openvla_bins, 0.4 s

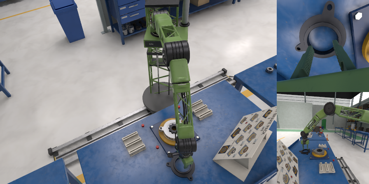R 268 423 1161, 11 66 74, -33 -68 66, 52. Base. Camera 1212, -10 -67 -74

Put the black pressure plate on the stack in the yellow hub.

130 144 145 128 127 129 201 128 128 128
